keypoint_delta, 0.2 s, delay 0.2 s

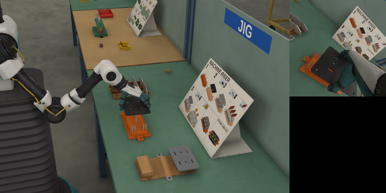R -47 856 1397, 1 100 1, 96 -1 28, 96, tips 15 -8 123, 21 116 117, 4 111 122, -12 114 117, -28 108 100. Base. Camera 960, 0 50 87, 100 -1 0

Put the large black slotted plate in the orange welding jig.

R499508503505500502495499500t499523502i499483505m500493501r500495502 B500500500
